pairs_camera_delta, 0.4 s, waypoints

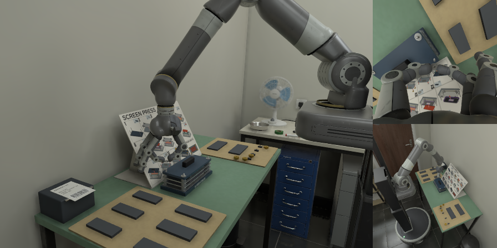R -74 134 966, -1 97 25, -92 9 -39, 10, tips 0 -19 158, 30 100 174, 0 15 159, -30 100 174. Base. Camera 481, 2 -97 -24

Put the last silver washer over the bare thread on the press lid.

position x=-1 y=+7 z=+1 rotation rx=-0.2 ry=-0.1 rz=+0.5 grip=-10 thumb thumb_x=+0 thumb_y=+3 thumb_z=-1 index index_x=+0 index_y=+0 index_z=+0 middle middle_x=+0 middle_y=-4 middle_z=-2 ring ring_x=+0 ring_y=+0 ring_z=+0
